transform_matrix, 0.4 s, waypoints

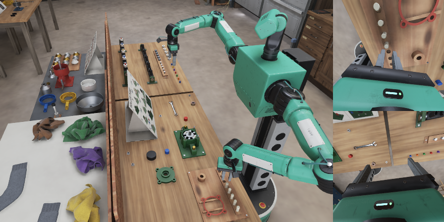R 436 -503 295, 0 0 -100, 0 -100 0, 110. L 361 349 71, -1 0 -100, 92 -39 0, 21. Base. Camera 818 1017 1083, -17 -76 -62, -98 22 1
right matrix: 1.000 0.001 -0.001 0.436 0.001 -1.000 0.002 -0.503 -0.001 -0.002 -1.000 0.295; gripper: 0.110
left matrix: 0.393 0.920 -0.005 0.361 0.920 -0.393 -0.002 0.349 -0.004 -0.004 -1.000 0.071; gripper: 0.021
base: 0.000 0.000 0.000

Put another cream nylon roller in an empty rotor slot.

right matrix: 1.000 0.001 -0.001 0.437 0.001 -1.000 0.001 -0.504 -0.001 -0.001 -1.000 0.294
left matrix: 0.392 0.920 -0.006 0.358 0.920 -0.392 0.003 0.365 0.001 -0.007 -1.000 0.066
base: 0.000 0.001 0.000
